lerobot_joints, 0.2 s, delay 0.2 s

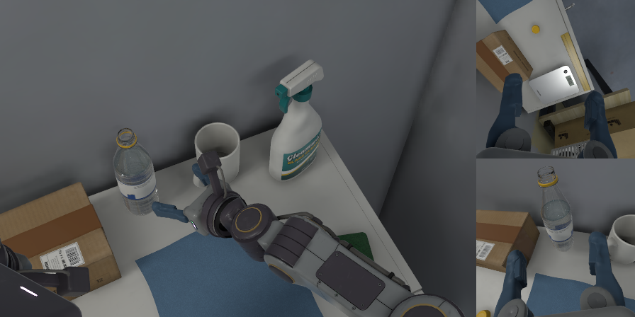R joints 119 59 46 103 5 3 99, 537 -220 185, 76 49 -43, 56 -83 5, 72. L joints 165 -12 53 72 64 -86 49, 310 -12 386, 1 -3 -100, -86 51 -2, 72. Torso joints 434. Base. Camera 5 -180 1086, 53 -13 -84, -24 -97 0
{"right_j1.pos": 118.6, "right_j2.pos": 59.1, "right_j3.pos": 46.2, "right_j4.pos": 103.5, "right_j5.pos": 5.1, "right_j6.pos": 3.0, "right_j7.pos": 98.6, "right_grip.pos": 100, "left_j1.pos": 165.3, "left_j2.pos": -12.5, "left_j3.pos": 53.2, "left_j4.pos": 71.8, "left_j5.pos": 64.4, "left_j6.pos": -85.6, "left_j7.pos": 48.9, "left_grip.pos": 100, "t1.pos": 433.7, "forward.pos": 0.0, "left.pos": 0.0, "turn_left.pos": 0.0}

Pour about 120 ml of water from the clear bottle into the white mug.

{"right_j1.pos": 93.3, "right_j2.pos": 50.8, "right_j3.pos": 49.0, "right_j4.pos": 91.8, "right_j5.pos": -29.6, "right_j6.pos": 10.1, "right_j7.pos": 92.3, "right_grip.pos": 100, "left_j1.pos": 165.2, "left_j2.pos": -12.4, "left_j3.pos": 53.4, "left_j4.pos": 71.8, "left_j5.pos": 64.5, "left_j6.pos": -85.5, "left_j7.pos": 48.9, "left_grip.pos": 100, "t1.pos": 433.8, "forward.pos": 0.0, "left.pos": 0.1, "turn_left.pos": 0.0}
